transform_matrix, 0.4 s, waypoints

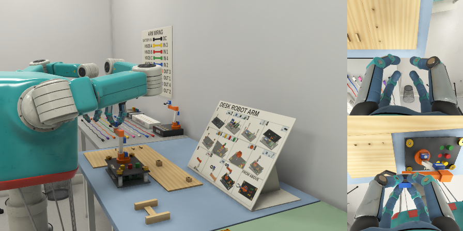R 358 82 184, -6 -6 -100, -83 -55 8, 15, tips 0 -14 122, 14 0 123, 0 14 123, -15 0 123. L 340 308 161, 3 4 -100, -80 -59 -5, 29, tips 0 21 123, 21 0 123, 0 -22 123, -21 0 123. Base. Camera -148 -1095 450, 54 82 -19, 83 -55 -1
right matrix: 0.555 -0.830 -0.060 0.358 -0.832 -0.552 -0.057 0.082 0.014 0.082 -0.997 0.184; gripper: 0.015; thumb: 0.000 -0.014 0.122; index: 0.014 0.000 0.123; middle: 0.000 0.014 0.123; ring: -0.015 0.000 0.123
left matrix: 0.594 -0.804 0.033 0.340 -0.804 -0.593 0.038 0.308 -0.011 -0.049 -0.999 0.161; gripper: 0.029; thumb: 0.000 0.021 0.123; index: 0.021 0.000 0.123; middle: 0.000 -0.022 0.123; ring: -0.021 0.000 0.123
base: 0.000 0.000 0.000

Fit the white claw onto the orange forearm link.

right matrix: 0.555 -0.830 -0.059 0.358 -0.832 -0.553 -0.056 0.082 0.013 0.080 -0.997 0.184; gripper: 0.024; thumb: 0.000 -0.018 0.121; index: 0.018 0.000 0.122; middle: 0.000 0.019 0.122; ring: -0.019 0.000 0.122
left index: 0.022 0.000 0.123; middle: 0.000 -0.021 0.123
